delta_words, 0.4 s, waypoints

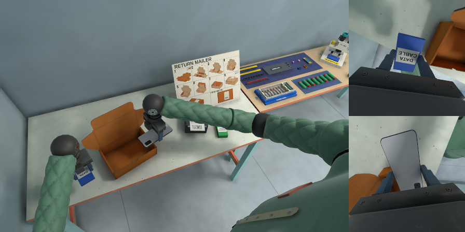R -60 880 588, 1 100 0, 63 -1 -77, 72. L -350 875 380, 0 100 0, 80 0 60, 59. Base. Camera 1007, 3 78 62, 100 -4 0

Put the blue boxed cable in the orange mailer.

R left 133 down 15 near 59 cw 2 close 5 L right 0 close 1 B500500500
